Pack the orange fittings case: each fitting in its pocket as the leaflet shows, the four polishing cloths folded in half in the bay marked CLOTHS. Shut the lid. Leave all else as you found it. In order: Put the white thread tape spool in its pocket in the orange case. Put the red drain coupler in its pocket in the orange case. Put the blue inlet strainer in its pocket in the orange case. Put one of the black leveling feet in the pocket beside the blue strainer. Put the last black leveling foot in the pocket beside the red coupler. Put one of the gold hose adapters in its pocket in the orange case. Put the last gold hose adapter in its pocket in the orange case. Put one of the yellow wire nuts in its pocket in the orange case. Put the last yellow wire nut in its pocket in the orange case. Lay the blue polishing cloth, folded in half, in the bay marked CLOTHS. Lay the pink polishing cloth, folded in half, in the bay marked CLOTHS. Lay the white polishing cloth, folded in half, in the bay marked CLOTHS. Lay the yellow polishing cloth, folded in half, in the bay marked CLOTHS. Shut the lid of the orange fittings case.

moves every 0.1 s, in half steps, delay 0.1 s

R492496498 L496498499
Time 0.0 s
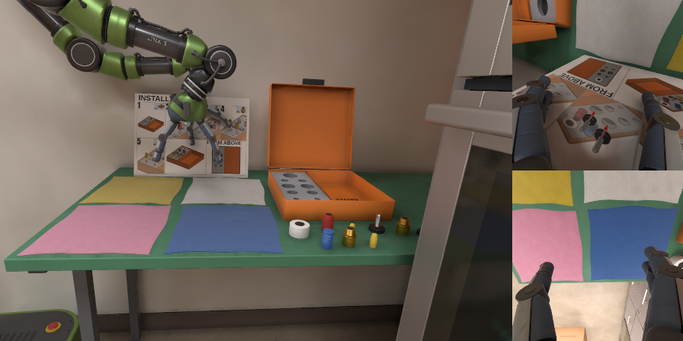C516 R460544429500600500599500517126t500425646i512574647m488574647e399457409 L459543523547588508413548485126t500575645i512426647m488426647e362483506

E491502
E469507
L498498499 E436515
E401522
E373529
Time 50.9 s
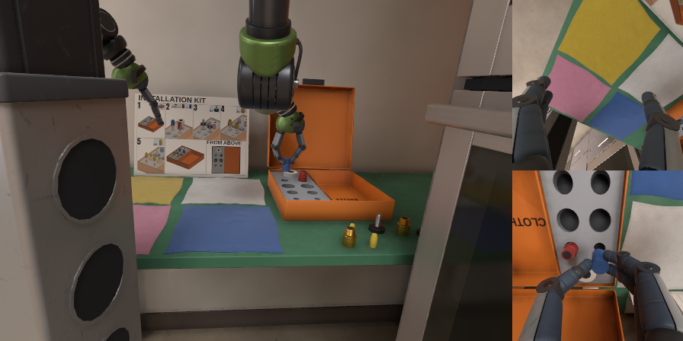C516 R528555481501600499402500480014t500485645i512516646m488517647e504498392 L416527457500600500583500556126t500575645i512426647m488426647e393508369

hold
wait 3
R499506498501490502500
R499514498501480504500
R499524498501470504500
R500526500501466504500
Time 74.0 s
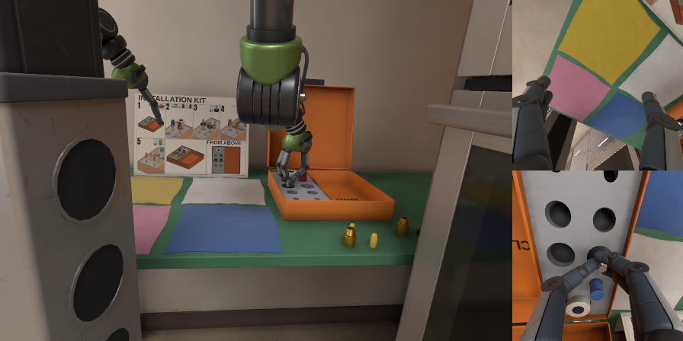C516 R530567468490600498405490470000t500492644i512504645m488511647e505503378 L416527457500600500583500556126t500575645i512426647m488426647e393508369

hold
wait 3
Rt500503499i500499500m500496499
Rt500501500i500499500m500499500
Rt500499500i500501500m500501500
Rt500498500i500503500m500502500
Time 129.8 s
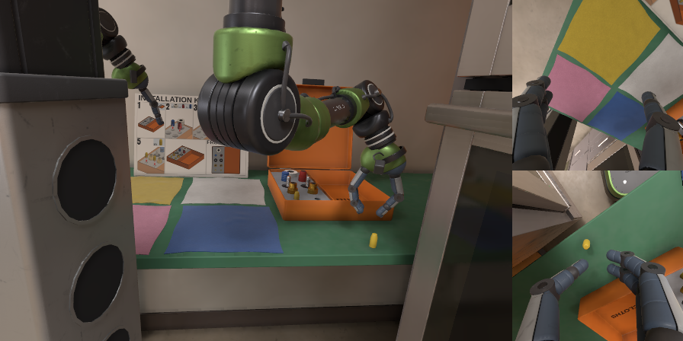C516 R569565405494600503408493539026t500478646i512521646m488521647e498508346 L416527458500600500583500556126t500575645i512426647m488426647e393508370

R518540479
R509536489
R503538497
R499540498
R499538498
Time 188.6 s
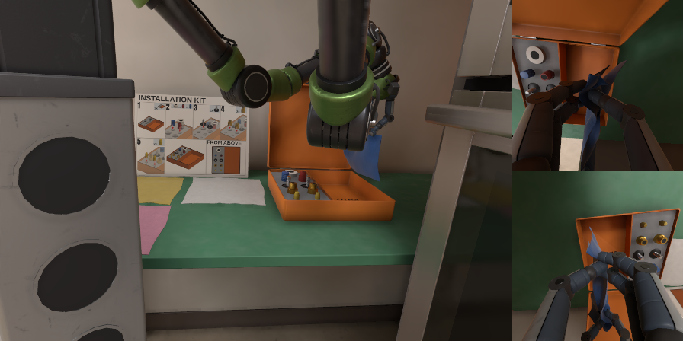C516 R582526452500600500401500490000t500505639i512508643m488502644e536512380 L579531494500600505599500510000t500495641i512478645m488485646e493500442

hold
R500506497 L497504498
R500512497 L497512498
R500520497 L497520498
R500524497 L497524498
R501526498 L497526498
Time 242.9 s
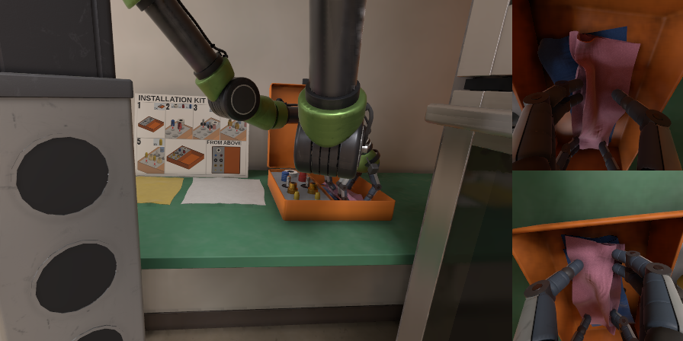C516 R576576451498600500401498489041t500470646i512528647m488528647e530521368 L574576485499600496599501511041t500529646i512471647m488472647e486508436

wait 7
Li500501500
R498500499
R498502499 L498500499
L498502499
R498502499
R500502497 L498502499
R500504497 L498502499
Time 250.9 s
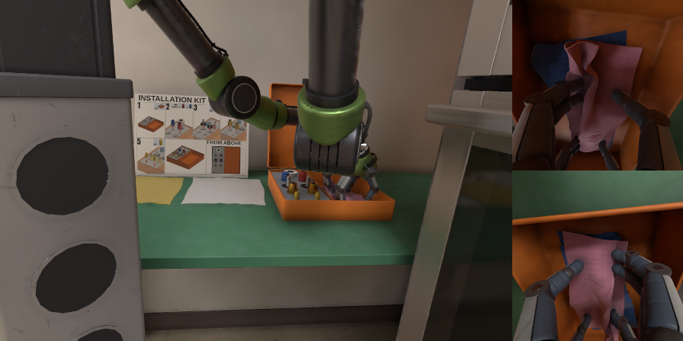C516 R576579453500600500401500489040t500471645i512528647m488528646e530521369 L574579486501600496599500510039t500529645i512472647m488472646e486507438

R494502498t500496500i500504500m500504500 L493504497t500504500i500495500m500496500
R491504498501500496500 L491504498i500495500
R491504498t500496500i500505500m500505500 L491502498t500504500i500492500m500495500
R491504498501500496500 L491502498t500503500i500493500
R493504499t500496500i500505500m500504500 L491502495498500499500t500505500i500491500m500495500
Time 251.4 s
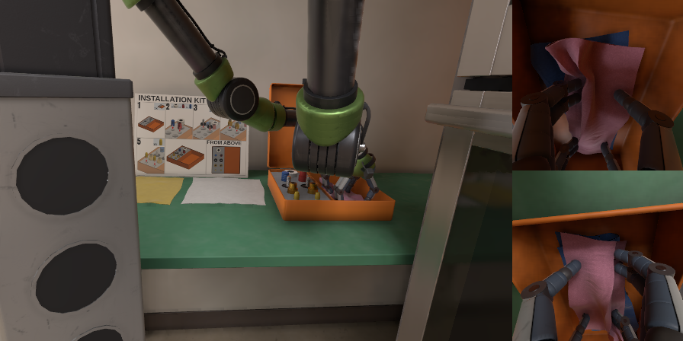C516 R575579453502600500401502490050t500466645i512533647m488533646e528521368 L573579486501600497599499510049t500533645i512468646m488467646e485508437

R494504498500500497500i500503500m500503500 L491502495i500492500
R494504498500500497500t500495500i500505500m500504500 L491502495t500505500i500490500m500496500
R493502497t500495500i500506500 L491502498t500503500i500490500m500496500
R490502497t500493500i500509500m500505500 L491502498t500504500i500489501m500494501
R490502497i500509500m500505500 L491502498i500490501m500494501
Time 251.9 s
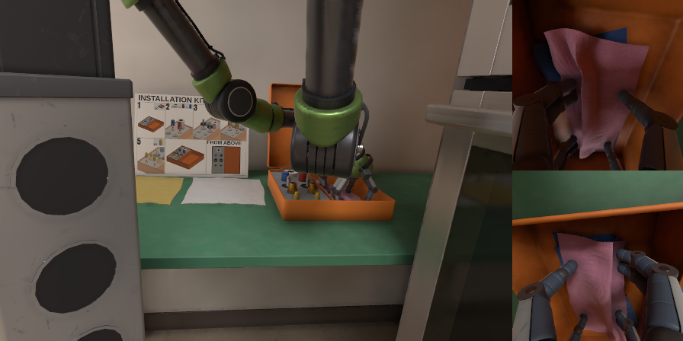C516 R574580453504600500401504489059t500460645i512536646m488537646e528521368 L572580486502600496599499510061t500539645i512461646m488463646e483509437

R491502498t500494500i500508500m500507500 L490504497t500504500i500489501m500492501
R494502498t500495500i500503500m500505500 L490504497i500490500m500493500
R494502498t500493500i500502500m500507500 L490504497t500504500i500488500m500493499
R493502497m500507500 L490504497i500488500m500494499
R491502498t500497501 L490504497
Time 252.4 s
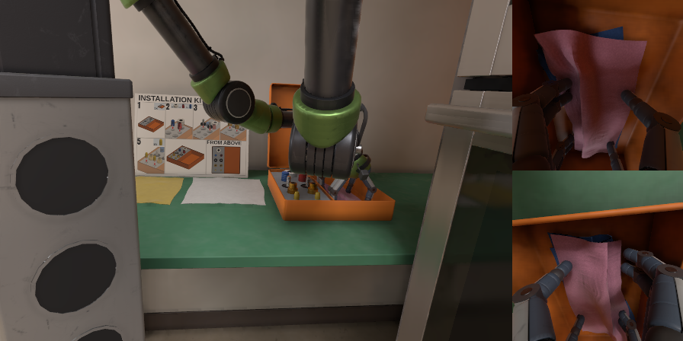C516 R573580452504600500401504490074t500452645i512544646m488542646e527522368 L571580486502600496599499510074t500544645i512454646m488453647e482510436

Rt500502501i500501501m500506501 Lm500501500
Rt500504500 Lt500501500m500503500
Ri500502501 Li500493500m500504500
hold
Ri500503500 Li500494500
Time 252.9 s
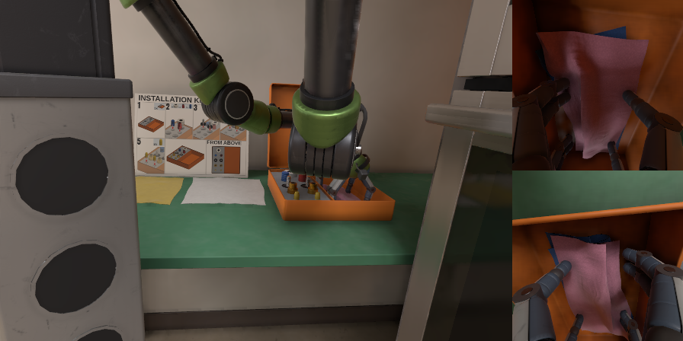C516 R572580452504600500401504489074t500454645i512544647m488545647e527522368 L570580486501600496599499510075t500546645i512453646m488455646e482511436

Li500494501
Li500495501
Ri500503500
Ri500503500 Li500495500
L496504499i500495500
Li500496500
Rm500504500
R498504499499500502500i500501500 L496502499500500500500
R498502499499500504500 L496502499500500503500
R498502499499500507500 Li500497500
R500500497499500507500i500501500 L498500499499500504500
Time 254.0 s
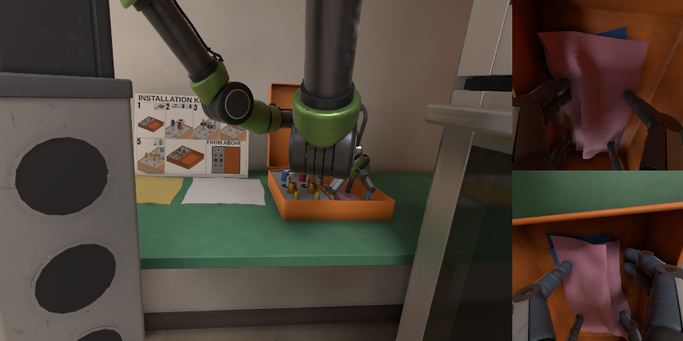C516 R572580453502600500401502489075t500453645i512546647m488546647e528521368 L570580486500600496599500510075t500546645i512454647m488455646e483510436

R501500498i500499500 L500500497i500497501
R504500498499500504500m500498500 L503500500
R506502499m500497500 L506500499
R508500499i500499500m500497500 L508500499i500499500
R510500500 L511500499
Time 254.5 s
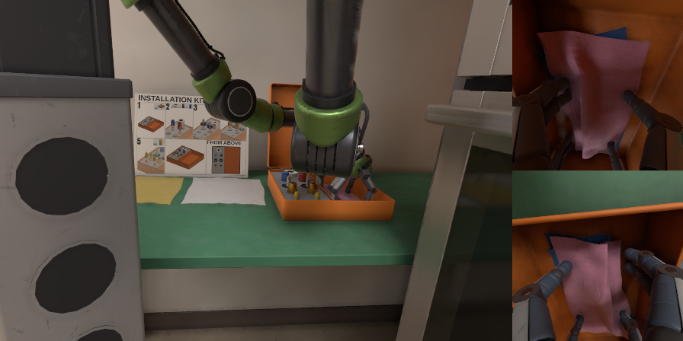C516 R573580453499600500401499489074t500455645i512546647m488547647e528521369 L570580486498600496599502510076t500546645i512452647m488455646e484509437

R511500499t500499501 L513500500i500501500
R511502499 L513500500t500498500i500499500m500502500
R511502499 L511500499t500495500i500503500m500504500
R508502499t500497500 L508500499t500491499i500507500m500507500
R507502498 L506500499t500492499i500509500m500507500
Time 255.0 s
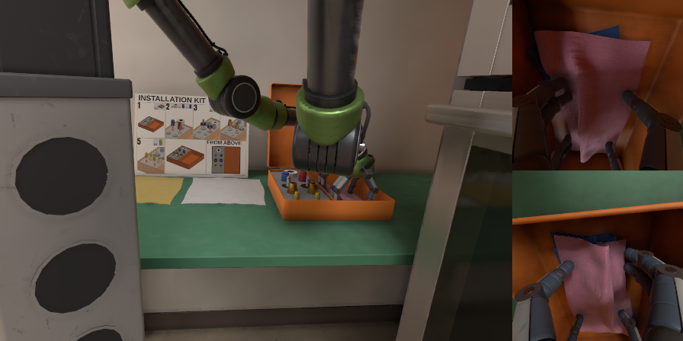C516 R575580453499600500401499489072t500456646i512546647m488546647e529520369 L573580486498600496599502510073t500543645i512449647m488457646e487506438

Rt500496500 Li500508500
Rt500496500 Lt500497500i500507500m500504500
Li500506500m500503500
hold
Rt500497500
hold
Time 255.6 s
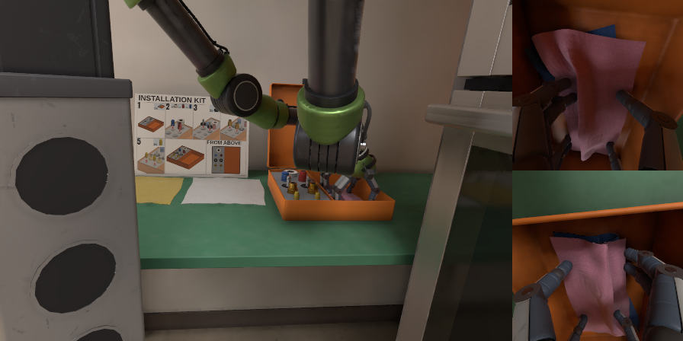C516 R575580453499600500401499489075t500454646i512546647m488546647e530520369 L573580486498600496599502510060t500537646i512456646m488464646e487506438

hold
Lt500501500
Lt500501501
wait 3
R500488497t500496500i500501500m500501500 L500486497
R500474497t500495500 L500472497t500501500m500499500
R500458497 L500456497t500503500i500503500m500497500
R500446497t500504500i500496500m500496500 L498446496501500498500t500496500i500504500m500504500
R498438496t500511500i500488500m500488500 L497438498i500511500
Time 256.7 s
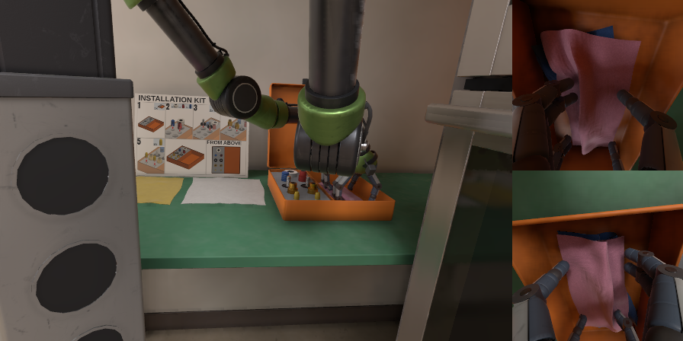C516 R576575453499600500401499489078t500450646i512546647m488546647e530521369 L574574486499600496599502510059t500537646i512459647m488464646e486507437

R497434495t500512500i500488500 L496434499t500495500
R497432495500502500500t500512500i500489500m500488500 L495432503503500500500t500497500i500505500m500503500
R496430492t500510500i500495500m500495500 L495430506t500494499i500503500m500504500
R495430491t500505500i500496500m500496500 L494430508t500484496i500510498m500512498
R493432487 L493430509502500501500t500501500i500502500m500501500
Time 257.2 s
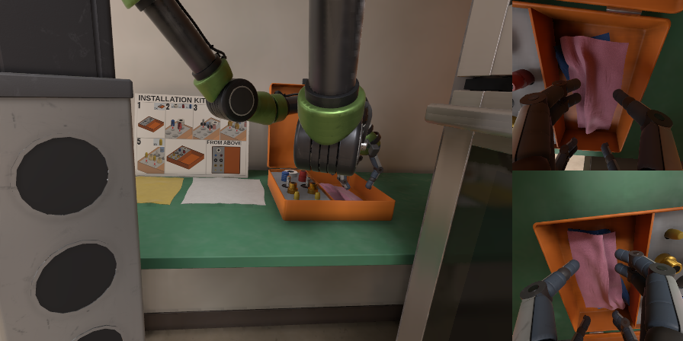C516 R575560452499600500400499490048t500467646i512532647m488532647e530520369 L573560487499600498599501510038t500526645i512470646m488472646e485509437

R490436487t500507499i500493499m500493499 L491434511503500500500t500505501
R491440485t500504499i500498499m500497499 L491440511m500495501
R492446488t500501500i500501500m500501500 L493448509503500500500
R493456489 L494456508i500499500
R496470492m500502500 L495470506502500501500
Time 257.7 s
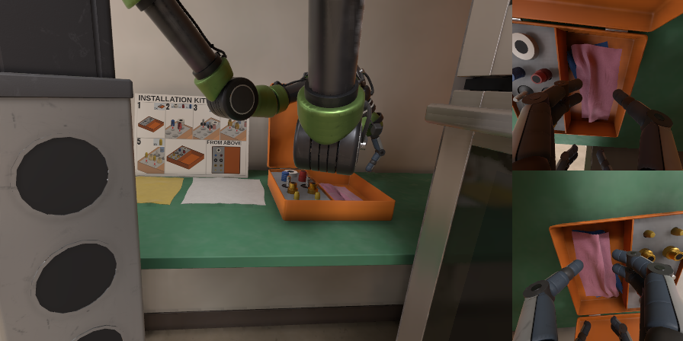C516 R574548449499600500400499490043t500470645i512530646m488530647e530520370 L572548489500600499599500510044t500531645i512470647m488470646e485508438

Rt500499500
hold
hold
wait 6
B498501500
B492505501
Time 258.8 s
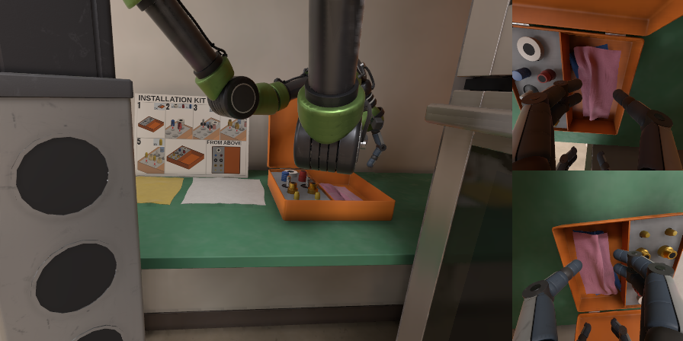C516 R573547449499600500400499490045t500469645i512531647m488530646e529520370 L571547490499600500599501510044t500531645i512470647m488470646e485507438

R497498498 B481512502
R493496497500500500500 B469519503
B459525504
B451530504
B446534505
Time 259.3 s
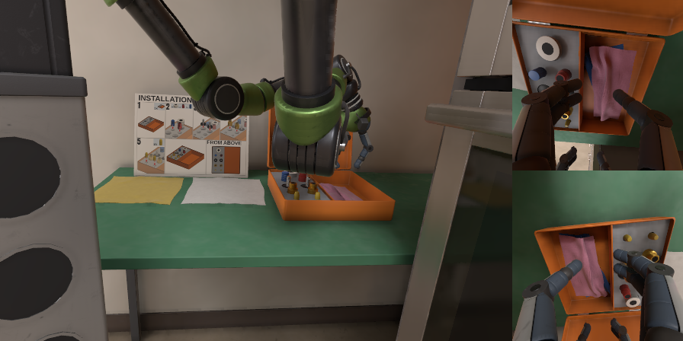C516 R557547445498600500401498489045t500469645i512531647m488530646e511520365 L555547487499600500599501511044t500531645i512470647m488470646e465508433

B443535505
B443535506
B445534505
B449532505
B455527504
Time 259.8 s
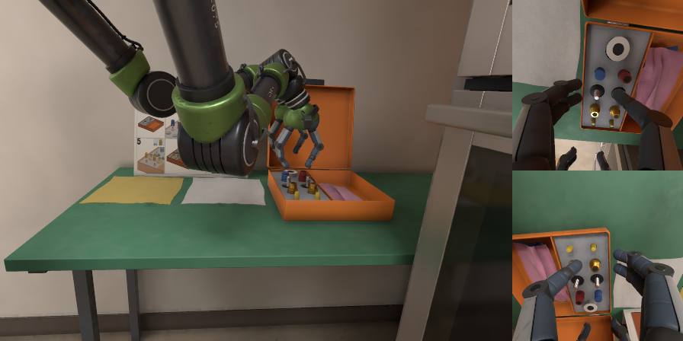C516 R523547438499600500401499488045t500469645i512531647m488530646e478520357 L519547479499600500599501513044t500531645i512470647m488470646e432507424

B464522504
B475515502
B486509501
hold
hold
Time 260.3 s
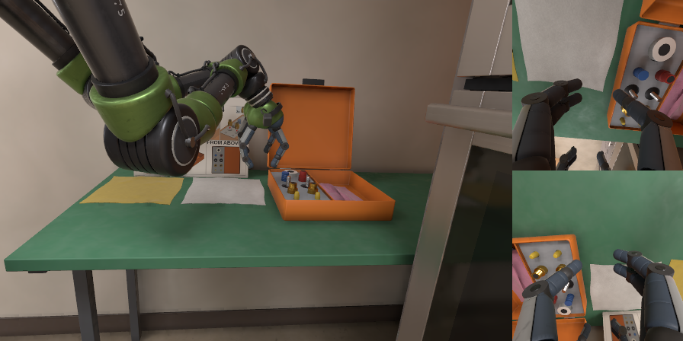C516 R505546434499600500401499487045t500469645i512531647m488530646e465520354 L502546475500600500599501514044t500531645i512470647m488470646e419507421

hold
hold
hold
hold
hold
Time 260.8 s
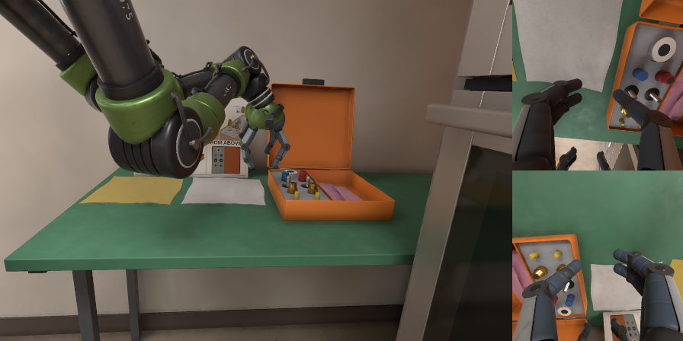C516 R506547434499600500401499487045t500469645i512531647m488530646e465520354 L503546475499600500599501514044t500531645i512470647m488470646e418507420

hold
hold
hold
hold
hold
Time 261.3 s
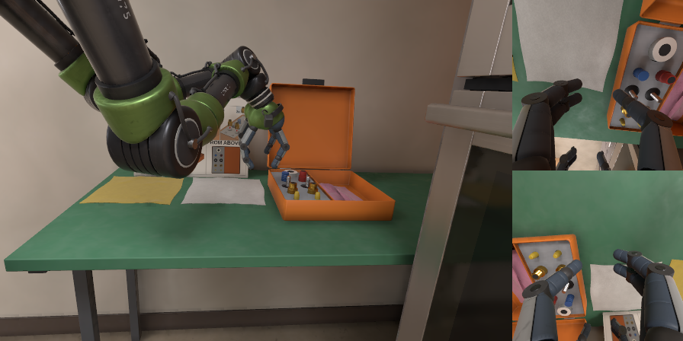C516 R506547434498600500401498487045t500469645i512531647m488530646e465520354 L503547475499600500599501514044t500531645i512470647m488470646e418507420

hold
hold
hold
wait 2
R482502511 L484500513
R467504527500502500500 L468504528502502501500
